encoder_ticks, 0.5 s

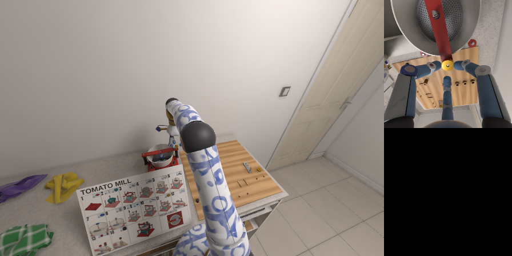R joints -9 34 -8 70 5 76 44, 599 47 1105, 0 1 -100, 74 -68 -1, 31, tips 0 -24 145, 19 11 145, -23 11 146. Torso joints 579. Base. Camera 25 125 1621, 78 -24 -57, -30 -96 0
1941,2435,1958,2846,2108,2913,2551,31,0,-24,145,19,11,145,-23,11,146,579,0,0,2048

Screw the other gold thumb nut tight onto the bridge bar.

2070,2358,1966,2985,2097,2852,2272,39,0,-27,146,24,14,146,-24,13,146,579,0,0,2048
